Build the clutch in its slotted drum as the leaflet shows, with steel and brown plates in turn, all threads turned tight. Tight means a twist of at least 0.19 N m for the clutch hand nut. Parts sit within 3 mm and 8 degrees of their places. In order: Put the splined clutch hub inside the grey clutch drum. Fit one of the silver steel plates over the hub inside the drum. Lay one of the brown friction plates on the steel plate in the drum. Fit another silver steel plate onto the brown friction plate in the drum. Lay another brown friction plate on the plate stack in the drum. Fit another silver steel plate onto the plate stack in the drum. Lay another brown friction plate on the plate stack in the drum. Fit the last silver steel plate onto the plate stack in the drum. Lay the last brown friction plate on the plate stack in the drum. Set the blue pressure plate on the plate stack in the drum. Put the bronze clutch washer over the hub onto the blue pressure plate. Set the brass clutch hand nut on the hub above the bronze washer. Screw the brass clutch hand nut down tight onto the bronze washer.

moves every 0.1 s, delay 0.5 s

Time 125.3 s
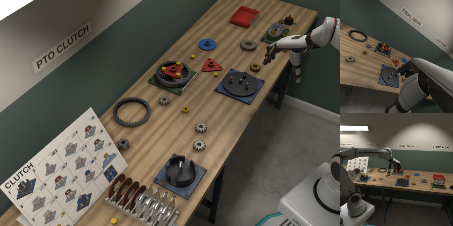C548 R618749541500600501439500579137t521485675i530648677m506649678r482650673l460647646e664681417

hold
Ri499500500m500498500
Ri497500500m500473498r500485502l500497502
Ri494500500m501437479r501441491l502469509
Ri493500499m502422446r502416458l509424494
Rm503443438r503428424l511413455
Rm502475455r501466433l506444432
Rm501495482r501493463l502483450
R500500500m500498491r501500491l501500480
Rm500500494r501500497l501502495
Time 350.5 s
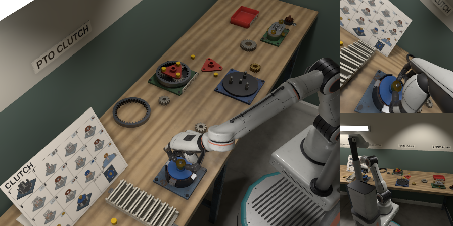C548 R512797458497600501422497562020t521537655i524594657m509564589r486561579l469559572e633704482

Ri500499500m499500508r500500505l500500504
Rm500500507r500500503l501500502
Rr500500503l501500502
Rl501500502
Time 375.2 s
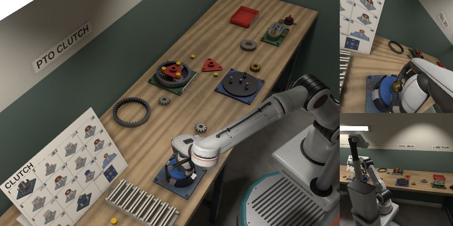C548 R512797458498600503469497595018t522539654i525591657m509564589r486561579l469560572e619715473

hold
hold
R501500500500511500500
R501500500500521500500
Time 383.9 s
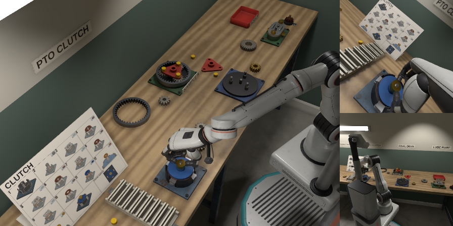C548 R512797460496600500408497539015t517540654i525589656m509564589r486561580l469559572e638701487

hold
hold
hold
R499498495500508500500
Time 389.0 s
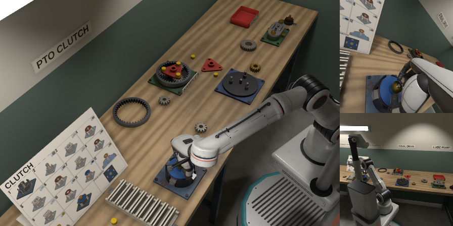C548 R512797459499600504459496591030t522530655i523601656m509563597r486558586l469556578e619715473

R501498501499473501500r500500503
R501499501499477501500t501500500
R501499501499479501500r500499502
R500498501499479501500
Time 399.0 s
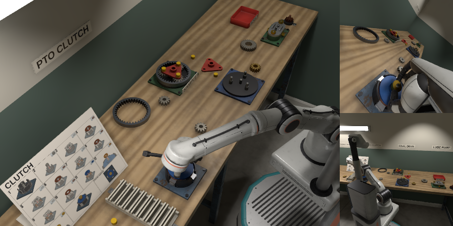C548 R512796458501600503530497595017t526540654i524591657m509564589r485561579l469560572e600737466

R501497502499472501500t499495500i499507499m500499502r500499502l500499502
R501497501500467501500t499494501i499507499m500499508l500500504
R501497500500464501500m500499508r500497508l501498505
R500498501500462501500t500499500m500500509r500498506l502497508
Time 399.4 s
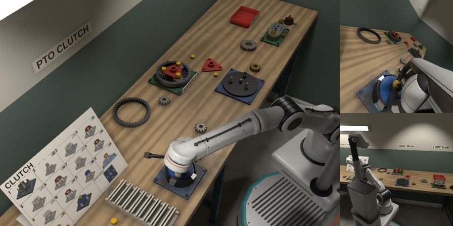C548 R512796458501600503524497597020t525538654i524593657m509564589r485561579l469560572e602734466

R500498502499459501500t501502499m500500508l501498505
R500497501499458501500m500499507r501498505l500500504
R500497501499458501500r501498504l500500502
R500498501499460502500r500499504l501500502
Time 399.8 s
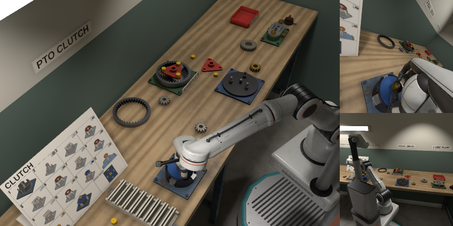C548 R512797459500600504484496599027t523533655i523599657m509563592r485560581l468559574e614720470

R501498501499463502500r500500503
R501498501499466501500r500501502l501499502
R500497501498470501500r500501502
R500497501498476501500
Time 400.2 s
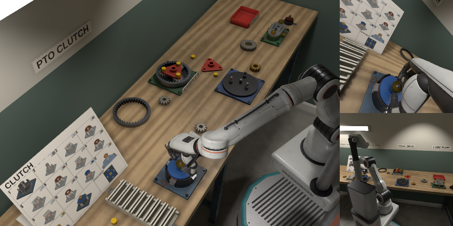C548 R512797459499600503431497572028t523532654i523601656m509562603r486557588l469557581e629707479

R500497501499479501500
R500499501499481500500
R500499501499481500500
R500498501499481501500
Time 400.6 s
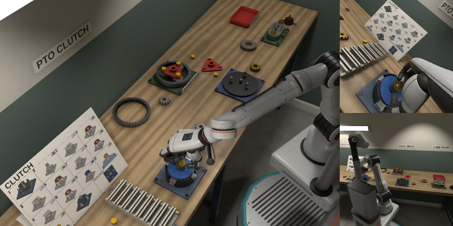C548 R512797458498600502403497523027t523533654i523601656m509561605r486556593l470557583e639701488

R500498501498481501500
R500498501498480500500
R500499500499480500500
R500498500499481500500
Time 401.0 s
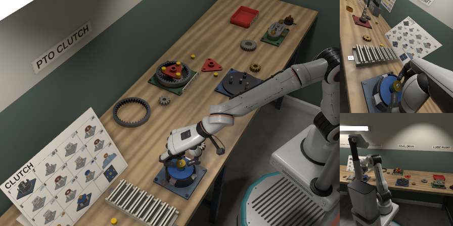C548 R511797458497600500401497490027t523533654i523601656m509561605r486557594l470556584e640700491

R500498500499480500500
R500498500498478500500
R500499501499481500500
R500499501499489500500
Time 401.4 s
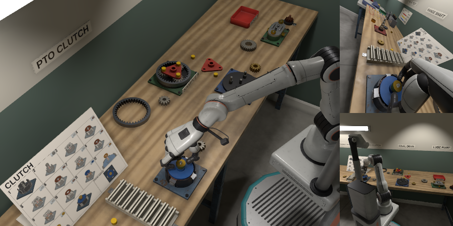C548 R511797458497600499408497462027t523533654i523601656m509561605r486557594l470556584e638701493

R501498500499496500500
hold
hold
hold
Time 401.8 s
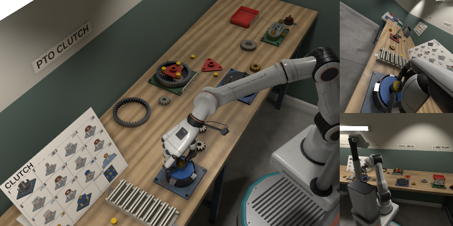C548 R511797458497600498423497436027t523533654i523601656m509561605r486557594l470556584e632703495

R501499500500505500500t501506500i501495500
R501500500500510500500t501507500
R501499501500512500500i501495500
R501499501500511500500t499499500i500495500
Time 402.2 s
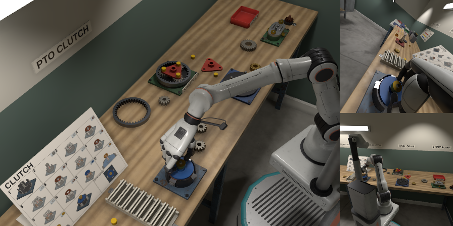C548 R511796458497600498430496428027t523533654i523601656m509561605r486557594l470556584e630704495

R501498500500507500500i500495500
Rt500498500i501495500
Rt501500500i500499500
R501500500500501500500t501507498i501495497m500500499r500500498l500500499
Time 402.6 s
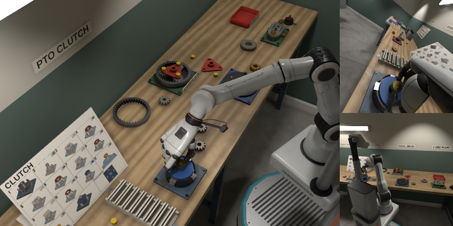C548 R511797458497600498424496435021t524537654i524596656m509561605r486557594l470556584e632703495

R502500501500507500500t501513496i502490495m500500496r500500496l500500496
R502499501501515500500t501516495i502486494m500500495r500500496l501501496
R502499501501519500500m500500495r500500496l501501496
R501499501501520500500t503515495i502485494m500500495r500500496l501501497
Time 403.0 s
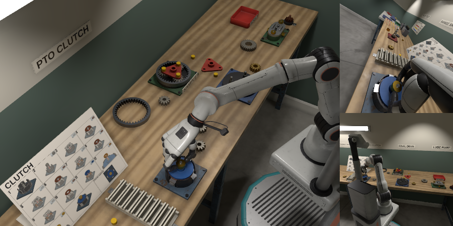C548 R511796458497600497418496442020t524536655i525592657m509561605r486557594l470556584e634702494

R501499501501519501500m500500496r500500496l501501497
R501499501501517501500m500500496r500501496l500501497
R501499501500512501500t507515495m500500496r500501496l500501497
R502499499
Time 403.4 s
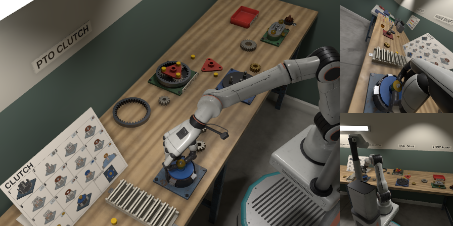C548 R511797458498600498411497455016t522539654i525591656m509562601r486557590l470556581e636702494

R502499498501501500500m500500496r499501496l500501497
hold
Rm500501497r499501497l500501497
Rm500502498r500502498
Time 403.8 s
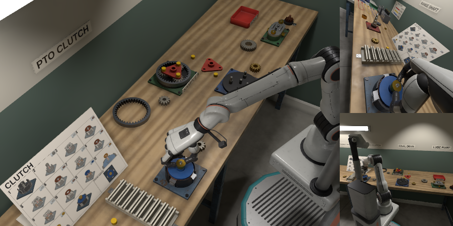C548 R511797459497600499402497479015t520539654i525590655m509562595r486557585l470558577e639700492

hold
hold
R502499498500509500500t507515495i502487495r499502499
R502499499500517500500
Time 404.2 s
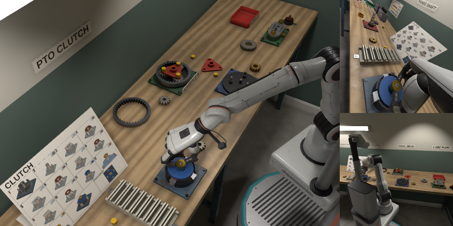C548 R511797459497600499402497481015t520540654i525590655m509562591r486558581l469559573e640700492

R502499498501520500500
R502499497501520500500
R502499497501520500500
R501499499502518500500
R501499500502512500500
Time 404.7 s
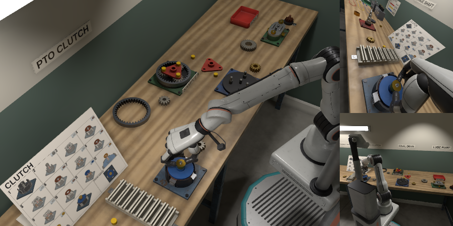C548 R511797459497600499401497490016t520540654i525590656m509564589r486561579l469559572e640700492

R501499500501506500500
hold
Rt507515494
hold
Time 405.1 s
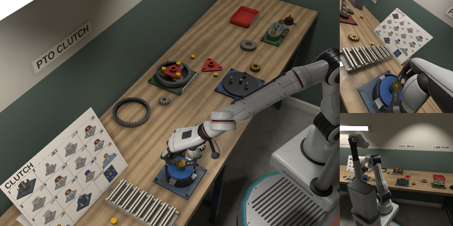C548 R511797458497600499402497517017t521539654i525591656m509564589r485561579l469559572e640700489

hold
R500499498500508500500
R500499498500516500500
R500499498501520500500
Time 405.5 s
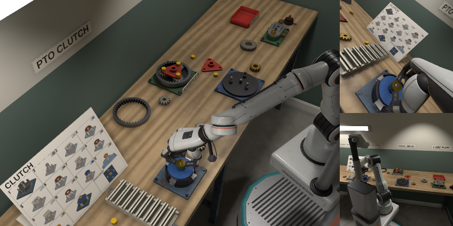C548 R512797459497600500403497525017t522539654i525590656m509564589r485561579l469559572e639701488

R500499497501520500500
R500499497501519499500
R500499498501518499500
R501499499501512499500
hold
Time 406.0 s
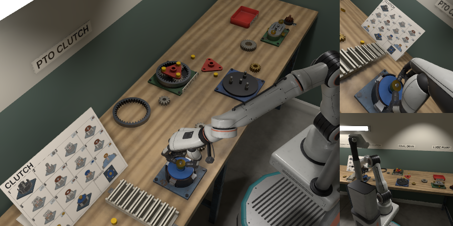C548 R512797459496600500407497536017t522539654i525590656m509564589r485561579l469559572e638701487

R501499500500502499500
hold
hold
R501499500500509500500
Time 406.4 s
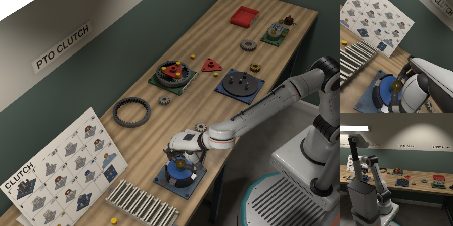C548 R512797459497600501420497560018t524538654i525590656m509564589r485561579l469559572e634704483

R501499500500517500500
R501499499500520499500
R500499499501521499500
R500499499501520499500
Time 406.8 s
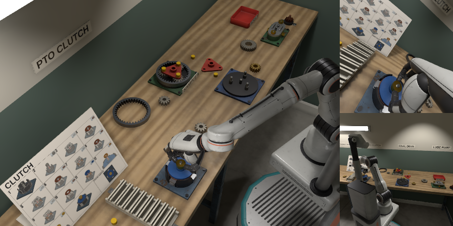C548 R512797459497600501422497563018t523538654i525591656m509564589r485561579l469559572e633704482

R501500499500518499500
R501500500500512499500
hold
hold
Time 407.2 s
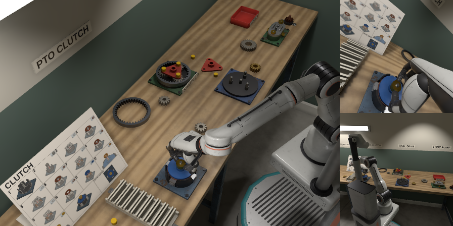C548 R512797459497600502435497576017t523538654i525590656m509564589r485561579l469559572e629707479

hold
hold
hold
R502500501500509500500
